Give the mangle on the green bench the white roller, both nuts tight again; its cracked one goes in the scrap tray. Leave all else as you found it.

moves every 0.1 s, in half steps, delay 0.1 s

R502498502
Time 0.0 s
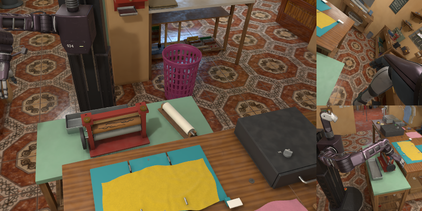C542 R351681474500600500497500400081t513490603i518589604m503590605r489590602l476588586e305641547

R502494502
R502480502e500482500
R504462502e500464500
R504448502e500452500
R504442502e500450500
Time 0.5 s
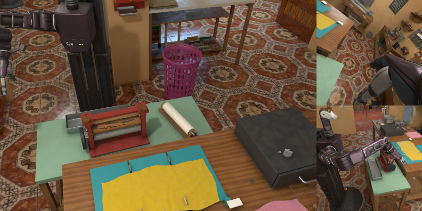C542 R351674474500600500497500400081t513490603i518589604m503590605r489590602l476588586e305635547

R502444502e500450502
R502454502e500454502
R502466502e498462500
R502480502e496474500
hold
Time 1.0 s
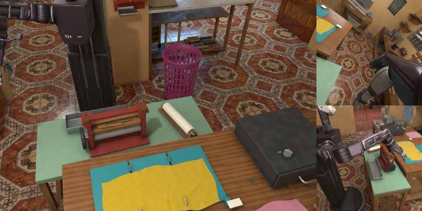C542 R351664474500600500497500400081t513490603i518589604m503590605r489590602l476588586e305625547

hold
hold
hold
hold
B500502502
B501508510
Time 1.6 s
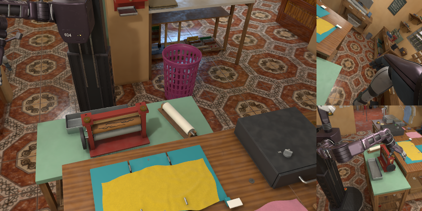C542 R351664474500600500497500400081t513490603i518589604m503590605r489590602l476588586e305625547

B502518522
R510498500 B503529536
B503540548
B504549559
B504555568
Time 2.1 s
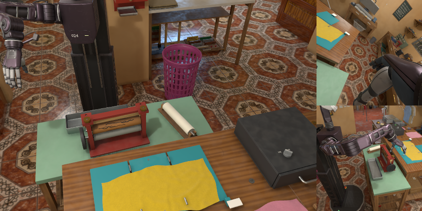C542 R381664469500600500509500400081t513490603i518589604m503590605r489590602l476588586e333624534

B503561575
B503564578
B503565579
B504563578
B503561575
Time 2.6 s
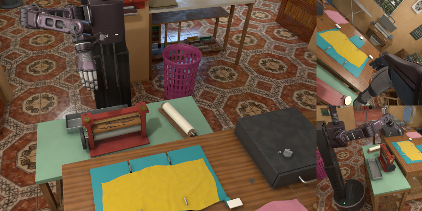C542 R455664471500600500535500407081t513490603i518589604m503590605r489590602l476588586e391624521

B503556568
B503549560
B504541551
B503532539
B502521526
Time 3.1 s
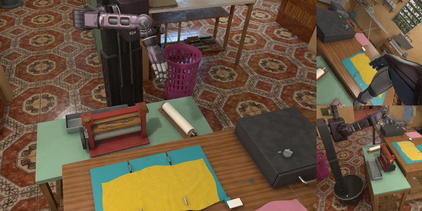C542 R513664488500600500555500417081t513490603i518589604m503590605r489590602l476588586e435625522

B501510513
hold
hold
hold
hold
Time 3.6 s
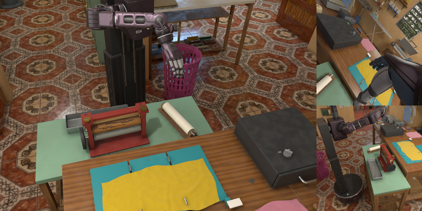C542 R520664491500600500558500419081t513490603i518589604m503590605r489590602l476588586e440625522

hold
hold
hold
hold
hold
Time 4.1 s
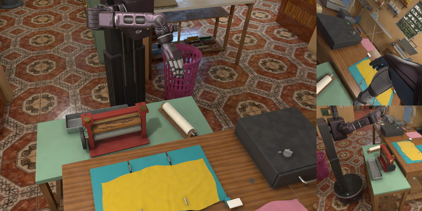C542 R520664491500600500558500419081t513490603i518589604m503590605r489590602l476588586e440625522

Rr500496501
Ri501500500m501500500r500476499l501487505
Ri502500500r501449481l504461502
Rm502500500r502450459l506447481
Rr503470456l505459462
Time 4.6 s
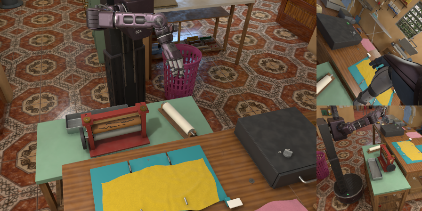C542 R521664491500600500558500419081t513490603i519589604m504590605r488551594l478561591e440625522

Rl503483464
Rl501498482
Rr500501497
R502488504r500500499l501500498
R502462504r500500499
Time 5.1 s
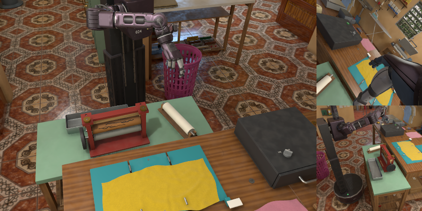C542 R521664491500600500558500419081t513489603i520589604m505590605r492534556l482532553e440624522

R494458504500502500500t500509501i500488501m500491500l500501498e496476510
R472504501500506500500t500512501i500485501m500488500e474496503
R452558501500508500500t500513501i500487500m500488500e452520497
R440590498500510500500t500512500i500489500m500488500e444536492
R440592498500512500500t500511500i500495500m500489500
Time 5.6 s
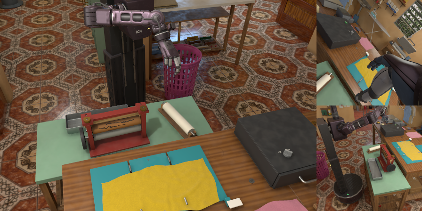C542 R514666491500600500555500416061t513502605i520574605m505577605r492534556l482533551e433625523

R442594500500512500500t500506500i500495500m500495500
R442594500500512500500i500499500
R440594500500512500500t501516498i500491499m500493498r500500499l500500498
R438594498500512502500t500506500i500497500m500496500l500500499
R438594498500510502500t500499500i500501500m500499500r500501500e456542505
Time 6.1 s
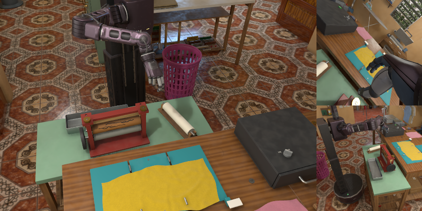C542 R499690490500600500546500411037t513516604i520565605m505567604r492533555l482533550e420637522

R444588498500510500500m500502501r500500501e460536507
R454572501500510500500i500502500
R466552501
R484524502
R496508502
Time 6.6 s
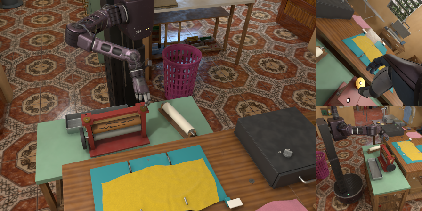C542 R487708489500600500539500408044t513511605i520567605m505568605r492533556l482533550e414644523

hold
hold
hold
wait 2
R502496504
hold
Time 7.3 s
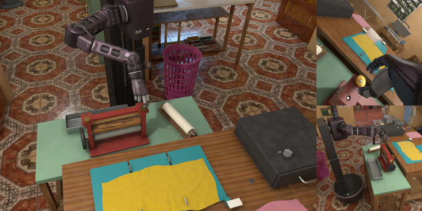C542 R487708489500600500539500408044t513511604i520567605m505568605r492533556l482533550e414644523

hold
hold
R500518502498502500500
R502536500
R502546500
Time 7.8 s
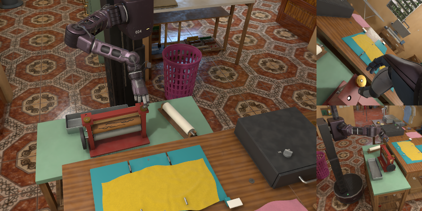C542 R487712489500600500539500408044t513511604i520567605m505568605r492533556l482533550e415646522

R502540500
R500524500
R500508502
hold
Rt500506500i500495500m500495500
hold
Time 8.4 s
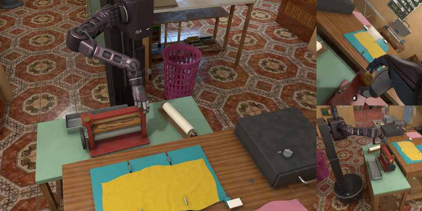C542 R487717489500600500539500408044t513511604i520567605m505567605r492533556l482533550e416648522

Ri500495500m500495500
Rt500504500i500495500m500495500
Rt500504500i500495500m500495500
Rt500504500i500495500m500495500
Rt500504500i500495500m500499500
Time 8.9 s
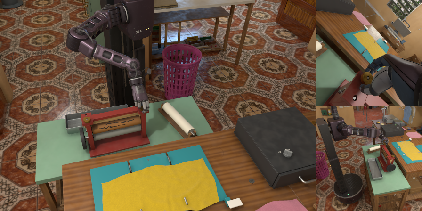C542 R487717489500600500539500408028t513519605i520559605m505560606r492533556l482533550e416648522

Rt500505499i500498500m500497499
Rt501517495i499492498m500491497r500500498l500500499
Rt503528490i498487496m499486495l501500498
Rt502522493i499489497m499489496r500500497
Rt502523493i499488497m499488496l501501498
Rr500500498l501500498
Rr500500498l500500498
